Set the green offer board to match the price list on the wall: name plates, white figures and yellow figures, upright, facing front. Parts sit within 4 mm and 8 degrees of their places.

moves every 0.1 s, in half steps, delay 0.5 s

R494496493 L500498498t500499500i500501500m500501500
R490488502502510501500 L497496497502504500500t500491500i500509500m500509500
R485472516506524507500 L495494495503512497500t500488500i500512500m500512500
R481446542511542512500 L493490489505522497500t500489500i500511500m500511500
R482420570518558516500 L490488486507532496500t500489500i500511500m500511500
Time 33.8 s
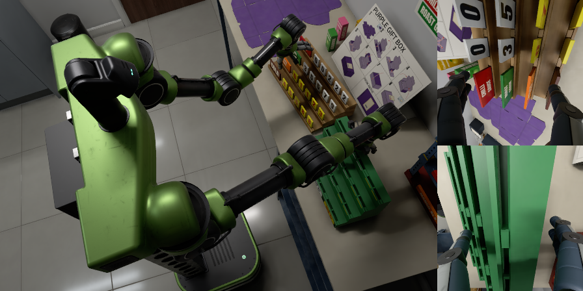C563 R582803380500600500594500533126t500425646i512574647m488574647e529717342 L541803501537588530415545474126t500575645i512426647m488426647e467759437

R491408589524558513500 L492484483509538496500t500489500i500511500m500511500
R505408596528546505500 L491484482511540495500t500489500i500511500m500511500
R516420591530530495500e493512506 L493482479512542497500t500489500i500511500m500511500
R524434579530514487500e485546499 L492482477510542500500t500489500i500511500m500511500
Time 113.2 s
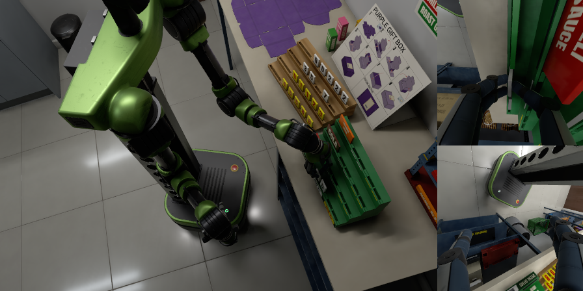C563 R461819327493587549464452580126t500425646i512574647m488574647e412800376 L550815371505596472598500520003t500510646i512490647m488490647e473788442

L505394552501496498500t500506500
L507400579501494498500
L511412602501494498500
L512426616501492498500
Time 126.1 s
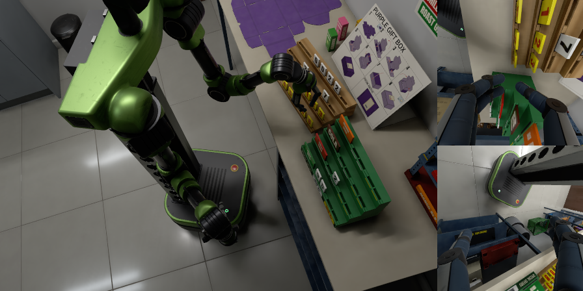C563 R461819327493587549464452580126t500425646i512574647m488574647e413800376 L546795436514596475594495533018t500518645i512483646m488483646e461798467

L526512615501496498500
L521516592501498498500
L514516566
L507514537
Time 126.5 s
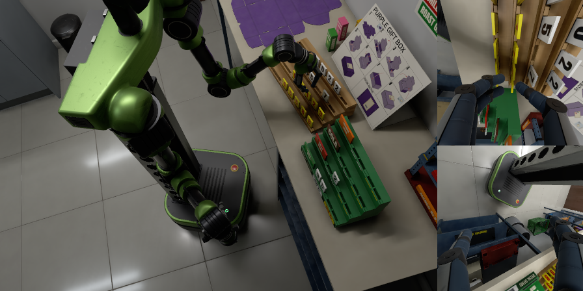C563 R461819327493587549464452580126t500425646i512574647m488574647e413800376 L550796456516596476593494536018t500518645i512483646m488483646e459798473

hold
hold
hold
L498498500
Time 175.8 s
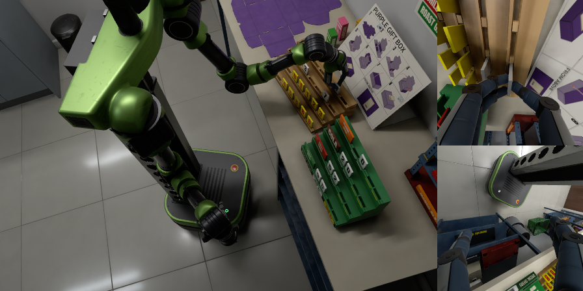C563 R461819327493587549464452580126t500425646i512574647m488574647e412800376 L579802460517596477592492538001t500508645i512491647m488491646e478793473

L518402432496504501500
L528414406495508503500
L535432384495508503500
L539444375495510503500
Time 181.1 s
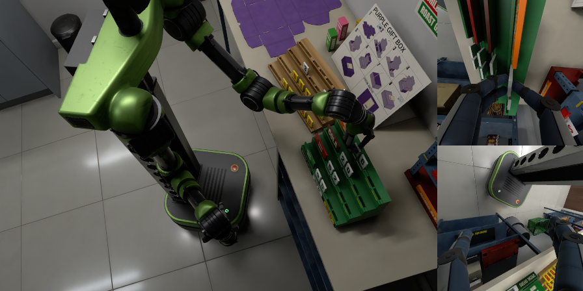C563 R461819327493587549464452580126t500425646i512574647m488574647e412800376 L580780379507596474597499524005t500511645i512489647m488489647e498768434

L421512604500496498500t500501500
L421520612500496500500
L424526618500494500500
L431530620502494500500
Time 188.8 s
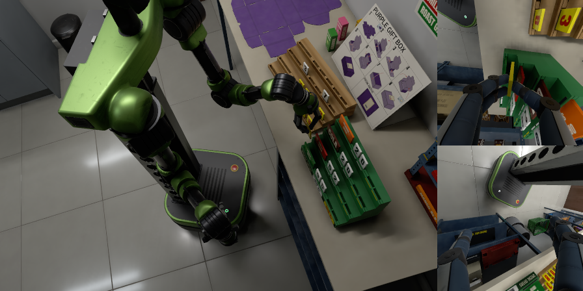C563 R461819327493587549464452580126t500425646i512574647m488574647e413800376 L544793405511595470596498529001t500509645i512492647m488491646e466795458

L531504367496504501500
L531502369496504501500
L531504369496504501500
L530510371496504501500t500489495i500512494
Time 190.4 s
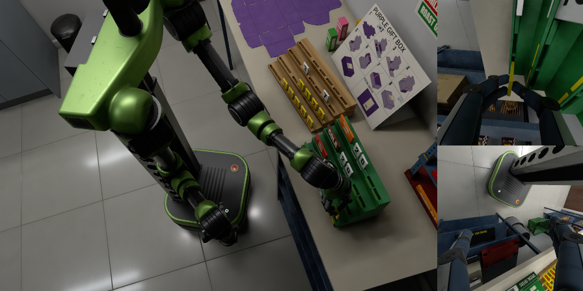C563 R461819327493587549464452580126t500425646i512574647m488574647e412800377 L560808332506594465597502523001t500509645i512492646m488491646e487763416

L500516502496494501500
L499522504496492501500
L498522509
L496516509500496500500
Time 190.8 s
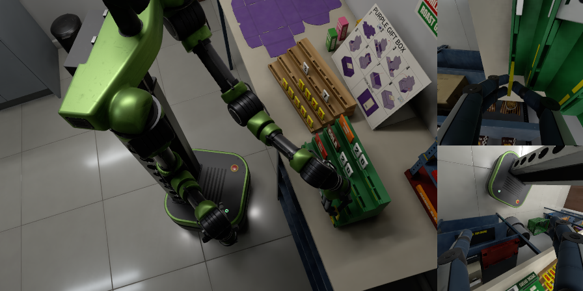C563 R461819327493587549464452580126t500425646i512574647m488574647e412800377 L560808332506593465597502523001t500509645i512492646m488491646e486763416

L497510505504498499500
L500510498508498500500
L500514492515500501500i500512495m500511495
L500516492515500502500
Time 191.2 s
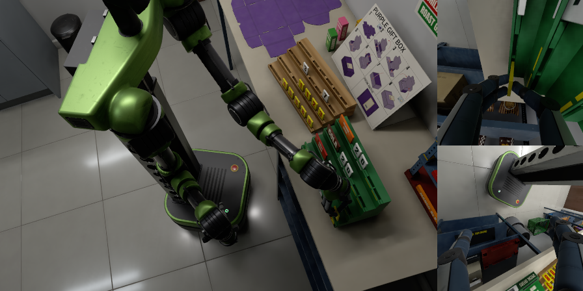C563 R461819327493587549464452580126t500425646i512574647m488574647e412800377 L560811332507593464597503525001t500509645i512492646m488491646e486763417

L499510496511500501500
L498502500
hold
hold
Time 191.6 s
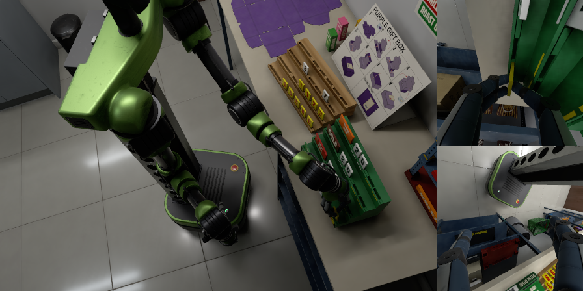C563 R461819327493587549464452580126t500425646i512574647m488574647e412800377 L560813332508594466596502527001t500509645i512492646m488491646e486763416

hold
Lt500491496i500509496m500508496
L497498503t500497499i500503499m500503499
L497496503t500501500i500499500m500499500
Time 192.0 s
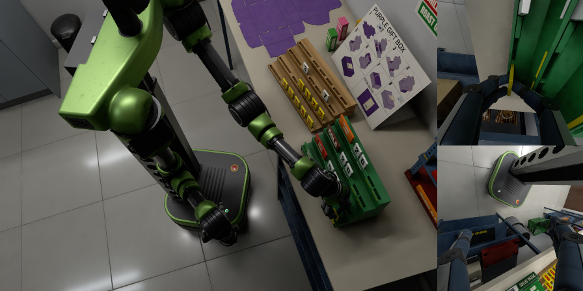C563 R461819327493587549464452580126t500425646i512574647m488574647e412800377 L560815331507596472596501527001t500509645i512492647m488491646e488757412

L497488503t500502500i500498500m500498500
L497470503t500503500i500497500m500497500
L497450505t500499500i500500499m500500499
L490442527t500504500i500495500m500496500
L478446555t500505500i500494500m500495500
L465462591500498500500
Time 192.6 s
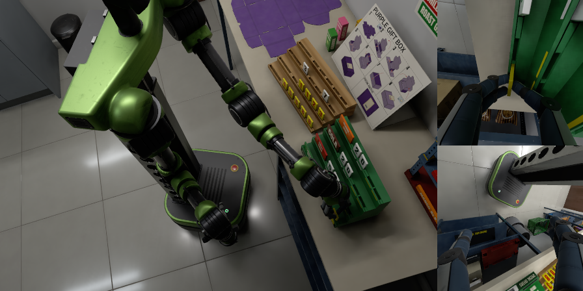C563 R461819327493587549464452580126t500425646i512574647m488574647e412800377 L560815331507596472596501527004t500511645i512491647m488490646e488757412

L455474616501496498500t500503500
L449488634
L446496639501496498500
L444502641501496498500t500501500
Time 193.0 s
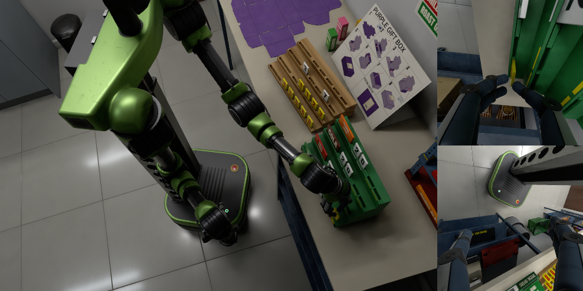C563 R461819327493587549464452580126t500425646i512574647m488574647e412800377 L559808333507596472596501527009t500513645i512488646m488487646e487758413

L446506641503496497500
L446508641503496497500
L448508641503494497500
L453508641503494497500
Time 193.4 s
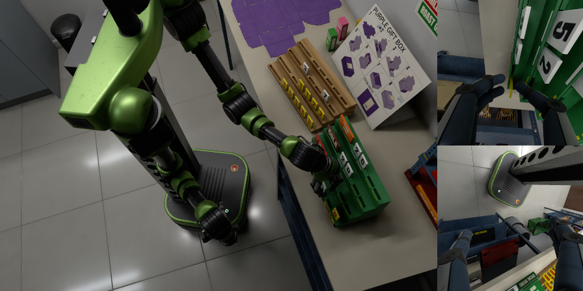C563 R461819327493587549464452580126t500425646i512574647m488574647e412800377 L552804352509596472596499529017t500517645i512483647m488484646e481775425

L457508642503494497500
L462508645503494497500
L468508646503494497500
L478508645503496497500
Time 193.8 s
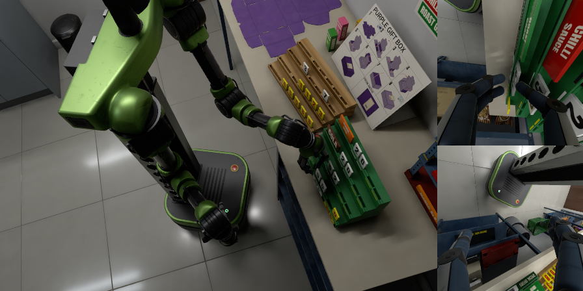C563 R461819327493587549464452580126t500425646i512574647m488574647e412800376 L544805375511596473595497531018t500518645i512483647m488483646e471788441

L488508645503496497500
L505508645503496497500
L521508643501496498500
L531512634501496498500
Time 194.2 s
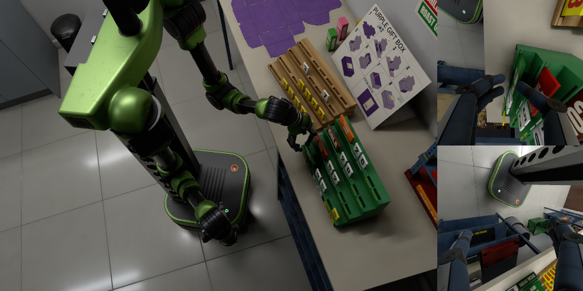C563 R461819327493587549464452580126t500425646i512574647m488574647e413800376 L538806396514596475594495534018t500518645i512483647m488483646e460796457

L536516619
L529520592
L520524565
L511518536
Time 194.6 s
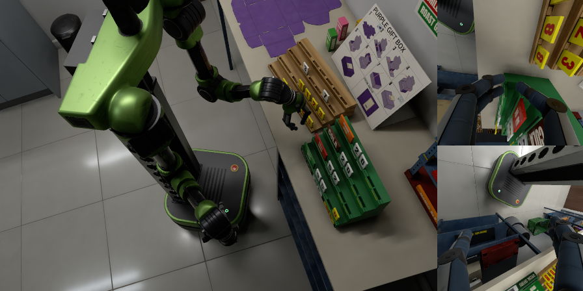C563 R461819327493587549464452580126t500425646i512574647m488574647e413800376 L536807420516596476593493536018t500518645i512483647m488483646e450800470

L504510516
hold
hold
hold
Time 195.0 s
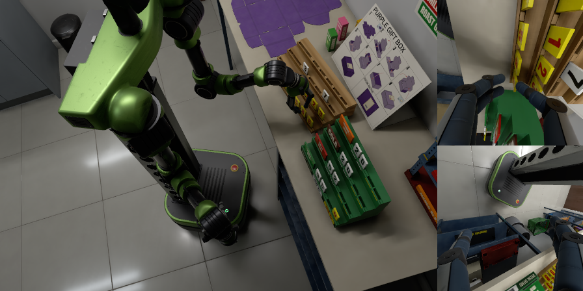C563 R461819327493587549464452580126t500425646i512574647m488574647e413800376 L543810442517596477592493537018t500518645i512483647m488483646e446800474

L500516502
L502534501
L502544501
L502542501
L500528502
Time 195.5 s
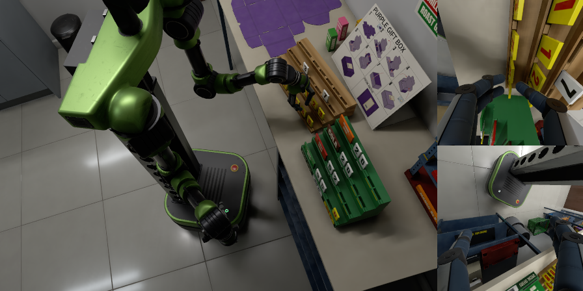C563 R461819327493587549464452580126t500425646i512574647m488574647e413800376 L544812445517596477592492537018t500518645i512483647m488483646e445800475

hold
hold
Lt500497500i500504500m500503500
Lt500496500i500505500m500504500
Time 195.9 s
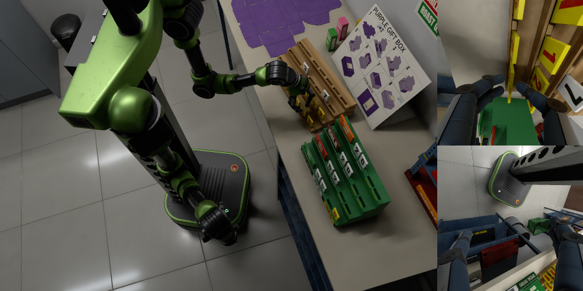C563 R461819327493587549464452580126t500425646i512574647m488574647e413800376 L544816445517596477592492538018t500518645i512483647m488483646e444800475

Lt500496500i500505500
Lt500496500i500505500m500504500
L498500500t500496500i500505500m500504500
Lt500496500i500505500m500504500
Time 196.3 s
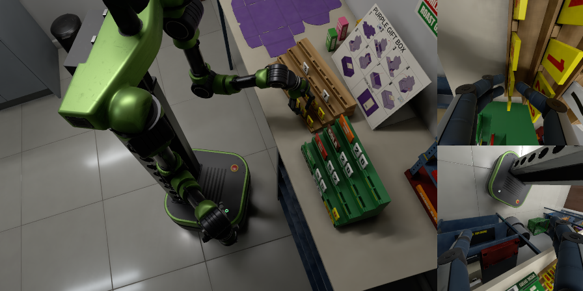C563 R461819327493587549464452580126t500425646i512574647m488574647e413800376 L545820445517596477592492538018t500518645i512483647m488483646e442800476

Lt500496500i500505500m500504500
Lt500501500i500500499m500504500
Lt500499500i500502499m500501500
Lt500493497i500506497m500503498
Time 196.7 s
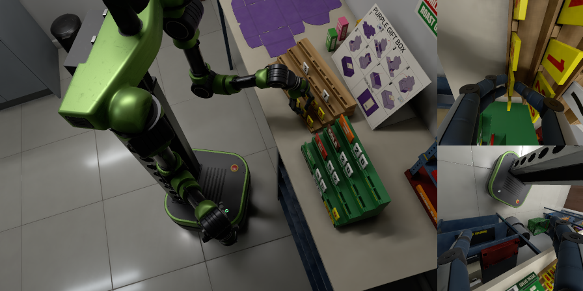C563 R461819327493587549464452580126t500425646i512574647m488574647e413800376 L545820445517596477592492538009t500514645i512489647m488487646e442800476

Lt500487495i500510497m500506497
Lt500485493i500512495m500509496
L498498500t500487494
Lm500510496
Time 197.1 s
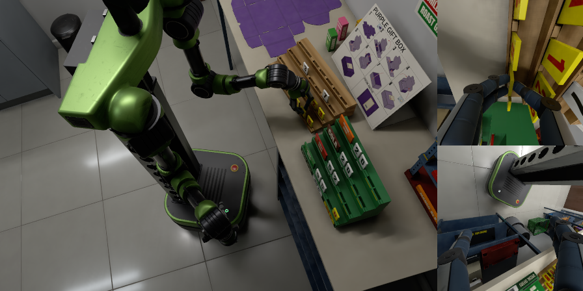C563 R461819327493587549464452580126t500425646i512574647m488574647e413800376 L544820445517596477592492538004t500512646i512491647m488491647e442800476

hold
hold
L498494500
L498474500
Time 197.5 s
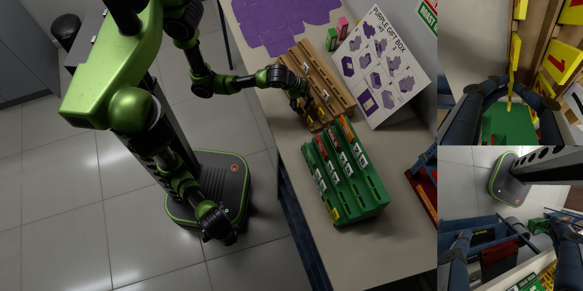C563 R461819327493587549464452580126t500425646i512574647m488574647e413800376 L544820445517596477592492538001t500510645i512492647m488491646e442800476

L498446499
L496412491
L494388477
L491386447498502500500
L490398416497504503500
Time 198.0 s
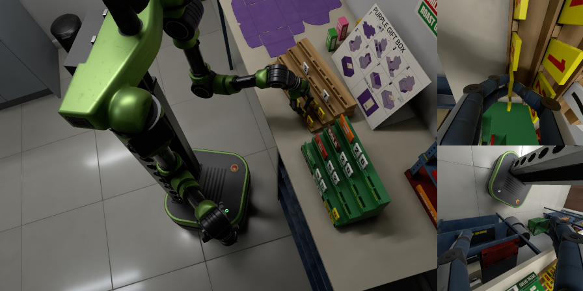C563 R461819327493587549464452580126t500425646i512574647m488574647e413800376 L544820445517596477592492538001t500510645i512492647m488491646e442800476

L488428385497506503500
L488456369497506503500
L492478358495506503500
L498488356493506504500
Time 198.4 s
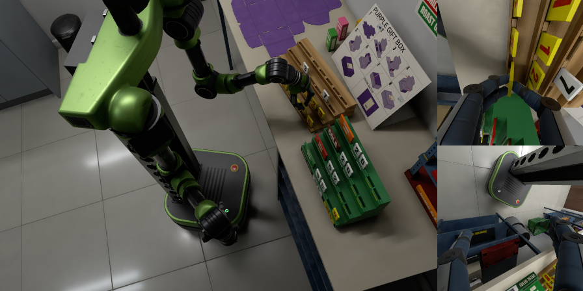C563 R461819327493587549464452580126t500425646i512574647m488574647e413800376 L544808444518596477592492538001t500510645i512492647m488491646e448800474

L505494354493506504500
L512494357493506504500
L518494357494508501500
L525492358494508501500
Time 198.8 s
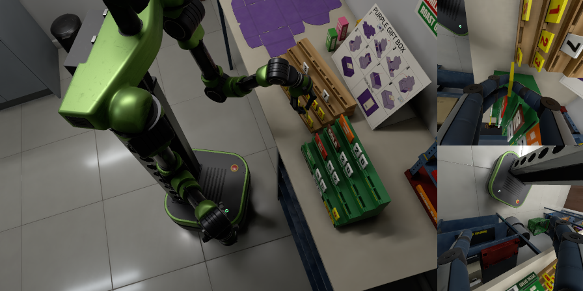C563 R461819327493587549464452580126t500425646i512574647m488574647e413800376 L542795427516596475593493535001t500510645i512492647m488491646e459798466

L529490359494508501500
L534490362492506502500
L538492363492506502500
L541498364494506501500
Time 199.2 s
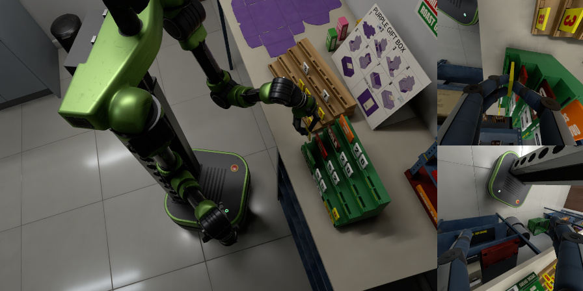C563 R461819327493587549464452580126t500425646i512574647m488574647e413800376 L543793403513595472595497532001t500510645i512492647m488491646e466794455

L541512366494506501500
L541530373494504501500
L533554393
L525572418496502501500
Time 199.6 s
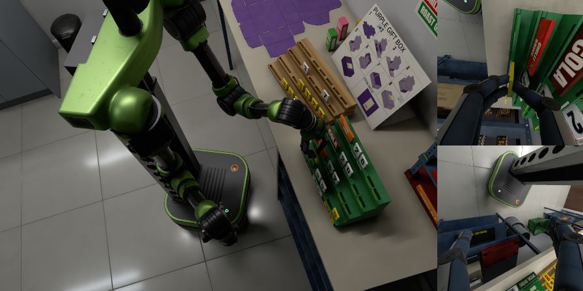C563 R461819327493587549464452580126t500425646i512574647m488574647e412800376 L547792378510594469596499528001t500510645i512492647m488491646e474787442

L515576451
L508566475
L502542493
hold
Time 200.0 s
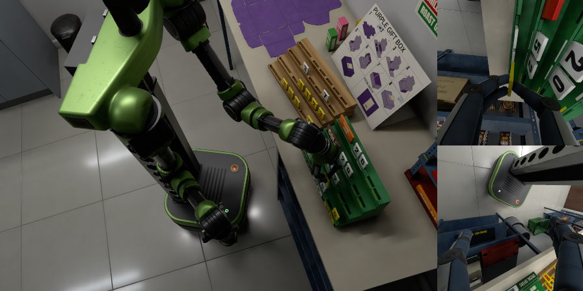C563 R461819327493587549464452580126t500425646i512574647m488574647e412800376 L554794355508594466597501525001t500510645i512492647m488491646e481777429

hold
hold
hold
hold
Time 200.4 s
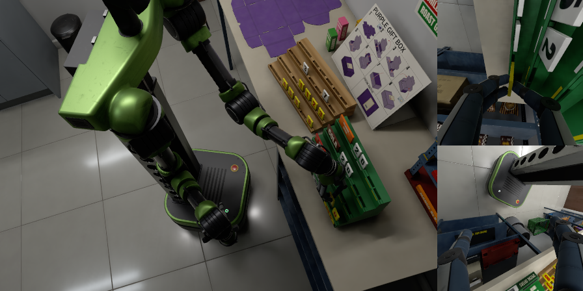C563 R461819327493587549464452580126t500425646i512574647m488574647e412800377 L557805343506593465597502524001t500510645i512492647m488491646e483772424

hold
L499498506
hold
hold
hold
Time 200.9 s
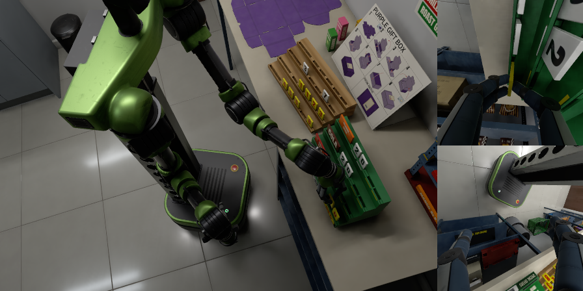C563 R461819327493587549464452580126t500425646i512574647m488574647e412800377 L557808343507593465597502524001t500510645i512492647m488491646e483773425

hold
L499508502500498500500
L499518502500494500500
L497522505
L496518507
L496512507504498499500
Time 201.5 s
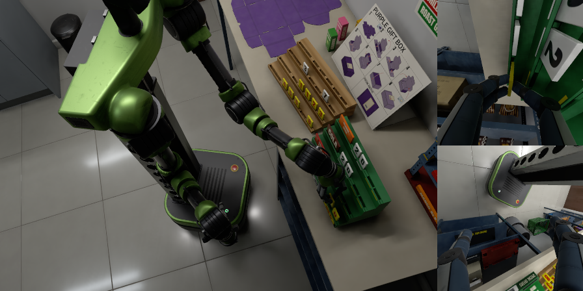C563 R461819327493587549464452580126t500425646i512574647m488574647e412800376 L557808344507593465597502524001t500510645i512492647m488491646e483773425

L497510503506500501500
L499514496513500501500i500512495m500511495
L500518492515500502500
L500514492513500501500
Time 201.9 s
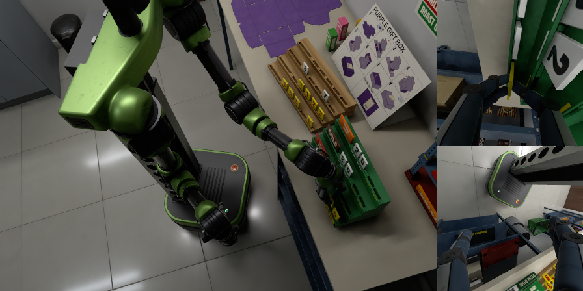C563 R461819327493587549464452580126t500425646i512574647m488574647e412800376 L557811344508593465596502527001t500510645i512492647m488491646e482773425

hold
hold
hold
hold
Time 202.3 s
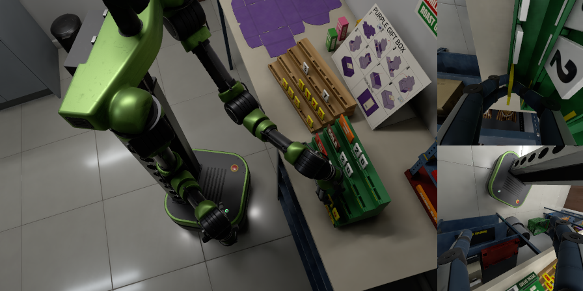C563 R461819327493587549464452580126t500425646i512574647m488574647e412800376 L557814344507595469596501527001t500510645i512492647m488491646e482773424

hold
hold
L497500503
hold
